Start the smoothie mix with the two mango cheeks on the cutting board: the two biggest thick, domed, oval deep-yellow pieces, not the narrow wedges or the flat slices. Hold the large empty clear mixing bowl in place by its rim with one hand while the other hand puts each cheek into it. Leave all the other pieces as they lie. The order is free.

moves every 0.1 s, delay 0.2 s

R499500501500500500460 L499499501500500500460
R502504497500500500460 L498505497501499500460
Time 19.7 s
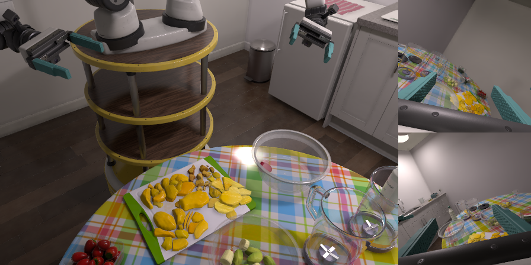C540 R434583416590507457456514411110e382492460 L588599467466507406411465530110e576515546

R507511491500500501460 L496513490503497501460
R513521484501500504500 L495519484506493502500
R518530479503500507460 L496521483510489503460
R521536476504500511480 L496520485512487503470
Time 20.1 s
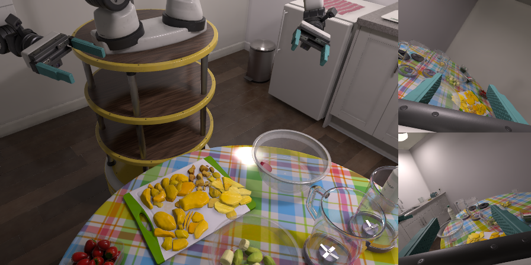C540 R436587414590508457456514411093e381494457 L587603464469510405411463526080e577516545

R521537474504501514500 L497520486512487503500
R521537474505501515500 L497520486512487503500
R521537474505501515500 L498521487513486503500
R521538475505501515500 L497521488513486503500
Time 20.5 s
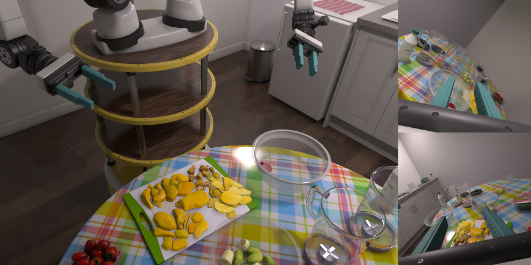C540 R445602402587526458454511412070e386498448 L586612457486525404410456502040e574512541

R520538475505501515500 L497520488512487504500
R520538475505500515500 L497521487512487504500
R520537475505500515500 L498521487513486503500
R520537475505501515500 L498521488513486503500
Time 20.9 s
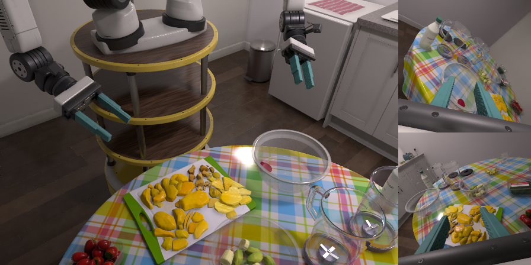C540 R455619391579547461452508413062e395502440 L585621451503542409415453476040e571509534

R519537476505501515500 L498521489512486504500
R519538477505501514500 L499521490512486504500
R519539477505501514500 L499521490513487503500
R519538478504500514500 L499522490513487503500
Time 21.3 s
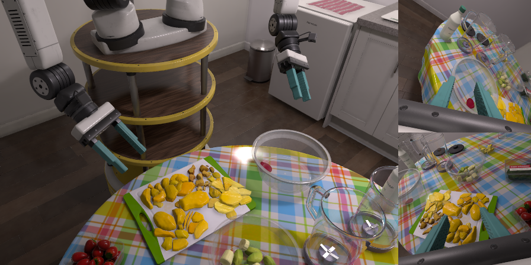C540 R464636380567566465450504413062e406507431 L584631445518558421425456451040e566506523

R518537480503500512500 L499523490512487503500
R515532485502501508500 L500521490510489503500e479506459
R511523491501501504500 L502520491507492502500e481509462
R506513496 L502514494e487509472
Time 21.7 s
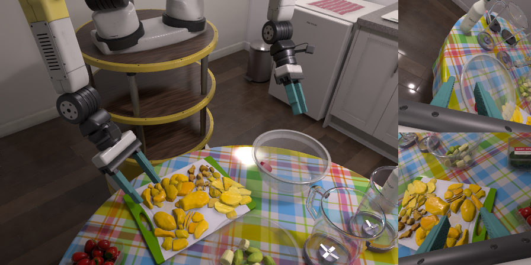C540 R473655370553579470450500414062e421519420 L583642440528574438440464429040e557507503

hold
L500500501
hold
R500499500
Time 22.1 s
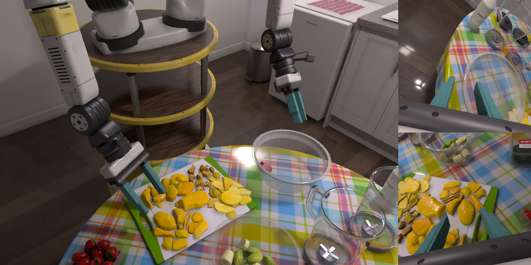C540 R474658368552580470449500414062e423522419 L584646438530575442442466426040e553509497

hold
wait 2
L500498501
hold
hold
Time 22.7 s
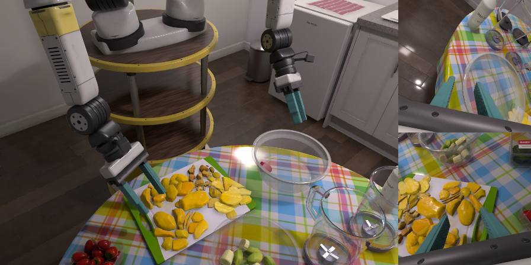C540 R474658368552580469449500414062e423522419 L584646438530575442442466426040e553509497

R500501501500500500497 L500501500500499500497
R502509500500499500500 L502506496500499500496e497507489
R504519498500498500500 L505511490e495513482
R506525496500498500500 L508517485e493519475
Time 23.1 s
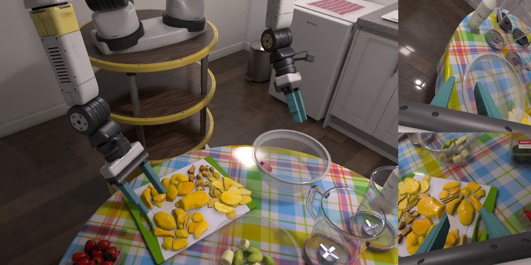C540 R474659368552580470449500414062e424524418 L584646438531575442443466425040e553510495

R507526495500498500497 L509520483500500500497e491523471
R508519496 L507517486e491521475
R508510496499500500497 L505512491500500499497e491516481
R509504496 L504508494e493512485
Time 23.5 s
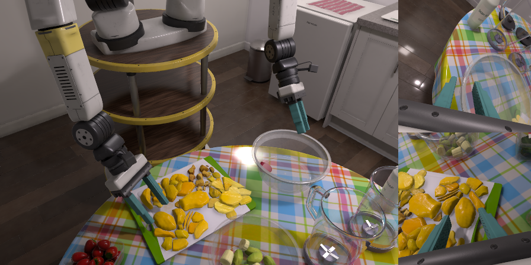C540 R477670366553580472452501412056e426534414 L588654431530576442443466425033e549518485

R509502496500500500497 L503507496e495510489
R509501497 L502506496500500500500e498509493
R508501497 L502505497
R505501498 L501502498
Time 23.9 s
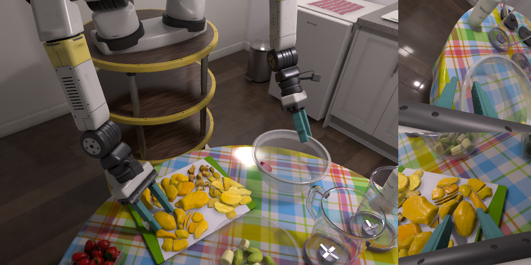C540 R480672364553580471452500412050e427536413 L589658428531575442443466425030e547521480

L501500500
hold
R501500501500500500497 L500500501500500500497
L499499501500500500496
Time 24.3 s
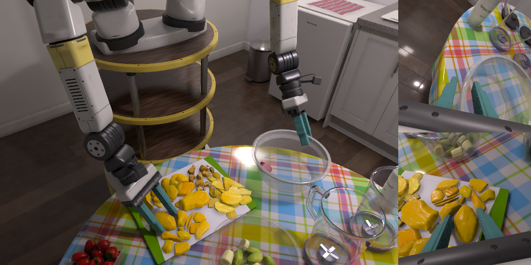C540 R482672363553580471452500412050e428537413 L590659427531576442443466425030e547523479

hold
L500499501
R500500501500500500497
L500500501500500500497
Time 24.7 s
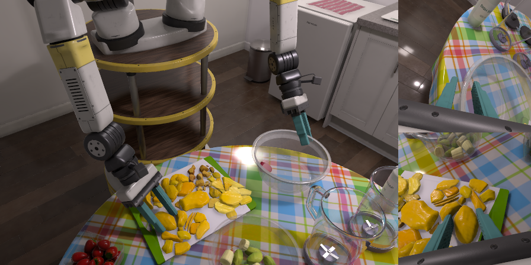C540 R483672363553580471452500412047e429537413 L589659427531576442443466425028e547523479

hold
R500500502500500500497 L500499501500500500497
hold
L500499500500500500497
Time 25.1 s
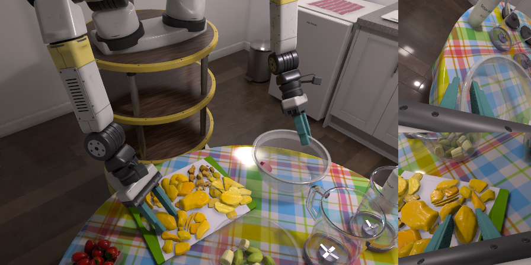C540 R483672363553580471452500412045e429537413 L590659427531576442443466425020e547523479

hold
L499499501499500500497
hold
L500500501500500500497
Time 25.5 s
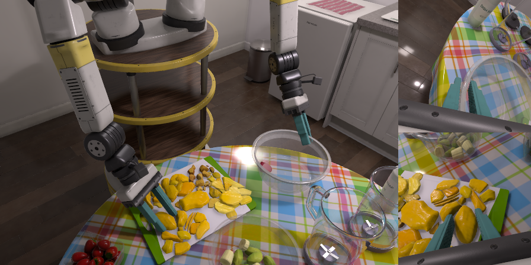C540 R483672363553580471452500412044e429537413 L590659427531576442443466425014e547523479

hold
R500500501
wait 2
R500492501
R501483502
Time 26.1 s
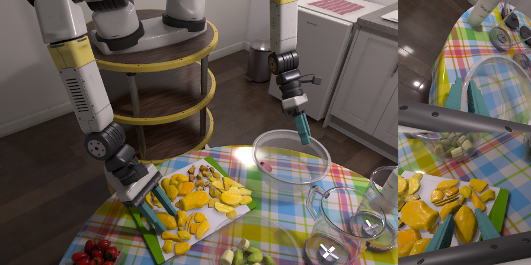C540 R483672363553580471452500412043e429537413 L590659427531576442443466425014e547523480

R506472504
R514466508
R528469515
R540476521500499500500
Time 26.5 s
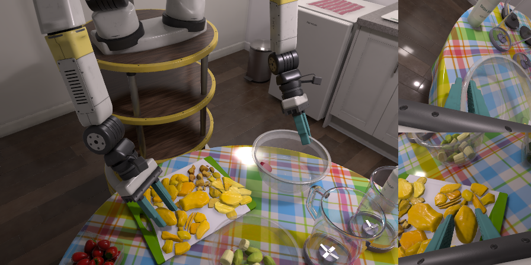C540 R484664364552580471452500412043e429528416 L590659427531576442443466425014e547523480

R545483524
R546487525
R547489525500499500500
R547489525
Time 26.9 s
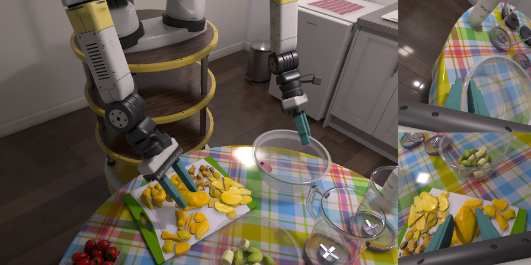C540 R499655371553580472453500412043e439521420 L590659427531576442443466425014e547523480

R546489525e538493517
R547489525499499500500e537494518
R546489524
R546489524
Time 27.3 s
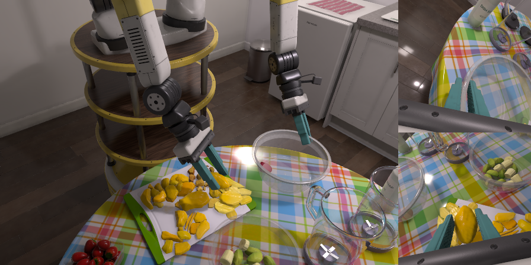C540 R519651381553580472453500412043e457516427 L590659427531576442443466425014e547523480

R546489524
R547491525
R547492525500499500500e536502526
R547494525e537504528
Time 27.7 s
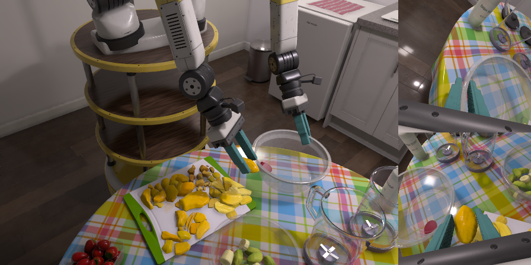C540 R540646392553580472454500411043e473513437 L590659427530576442443466425014e548523480

R546497525e535508527
R545503523e535514526
R539518518500499499500e534526519
R532533512e534537513
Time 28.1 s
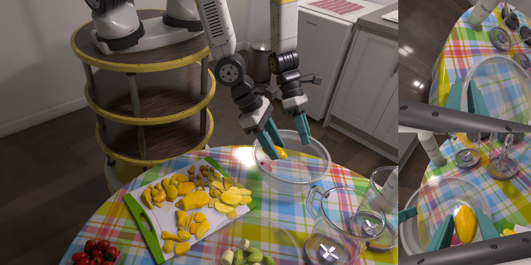C540 R563645403553580473455500411043e492516452 L590659427530576442443466425014e548523480

R523542506e531544508
R516544503499500500500
R509539500
R505530500
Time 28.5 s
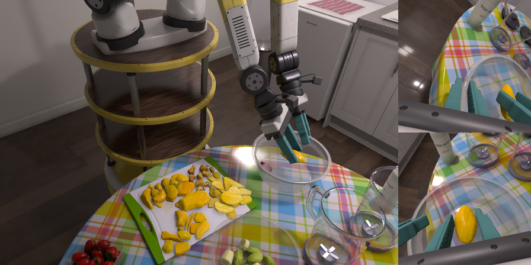C540 R576657408554580474456501410043e503528457 L590659427530576442443466425014e548523480

R501520499
R500513500500500500510
R500506500
R499502500
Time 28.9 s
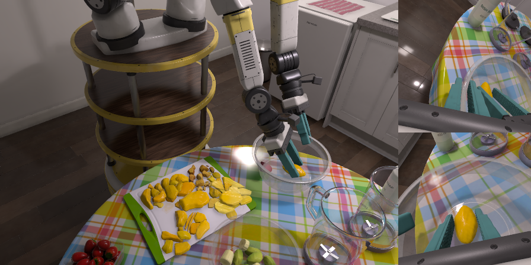C540 R579671408554580473456500410043e509541458 L590659427530576442443466425014e548523480

hold
hold
hold
hold
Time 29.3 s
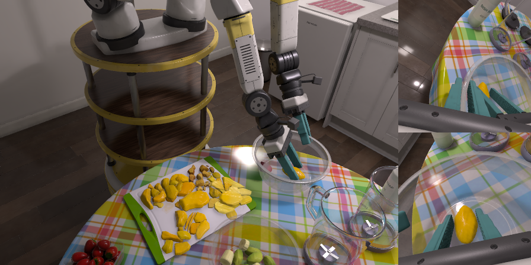C540 R579673408554580473456500410053e509543457 L590659427530576442443466425014e548523480

hold
hold
hold
R498498501
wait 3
R498488500500500499500
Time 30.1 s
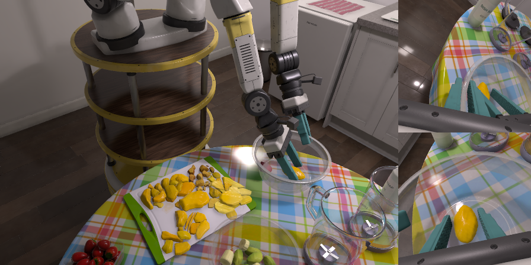C540 R579673408554580473456500410053e509542457 L590659427530576442443466425014e547523480

R495475499
R491461500
R486454500500499500500
R478454498500496500500
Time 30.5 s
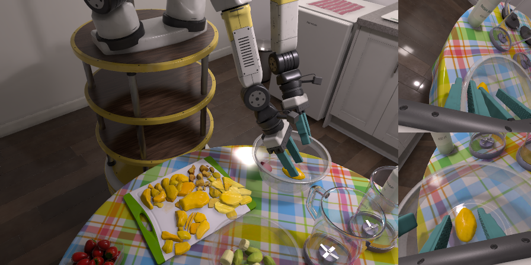C540 R578666407554580473456500410053e508538458 L590659427530576442443466425014e547523480

R469461494500492500523
R461472490500489500500e448473459
R454484486500487500500e441485451
R451494484501486500500e438496449
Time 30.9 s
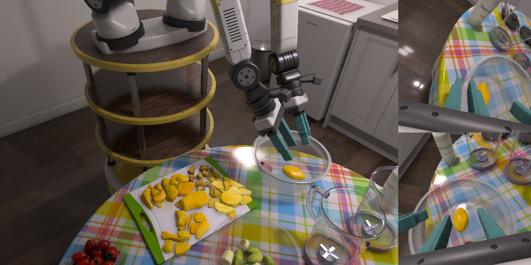C540 R565647405557579478465500406053e490517449 L590659427530576442443466425014e548523480

R450500483501486500500e438504452
R450504482500486500500
R450505482500486500500
R450505483501486500500
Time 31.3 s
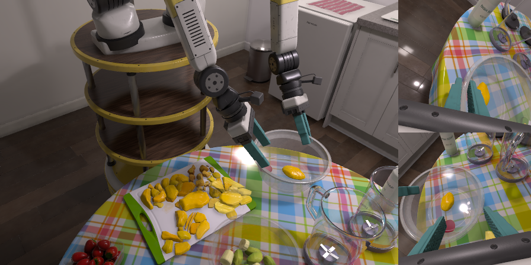C540 R547645398559580489482500402076e472515435 L590659427530576442443466425014e548523480

R449505484501486500500
R449505485500486500500
R450505484500486500500
R451506483500486500500
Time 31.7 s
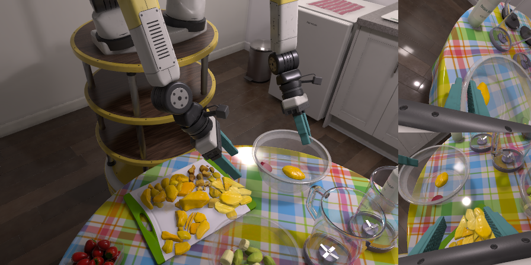C540 R525647390561579501502500400076e457517426 L590659427531576442443466425014e547523480

R452508483500487500500
R453511483500489500500
R458515485500491500500
R473518490500494500500
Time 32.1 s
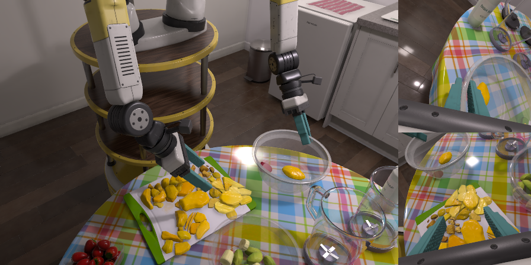C540 R501651382559579514524500403076e447524420 L590659427531576442443466425014e547523480

R488519495
R497512499
hold
hold
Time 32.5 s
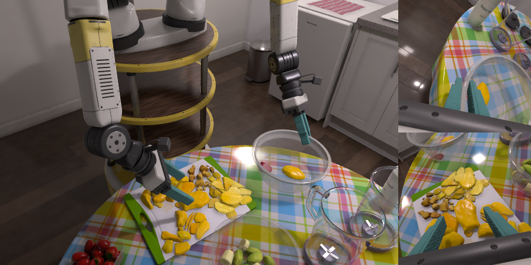C540 R494659379558579518529500404076e444531416 L590659427531576442443466425014e547523480

hold
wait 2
R501499501
hold
hold
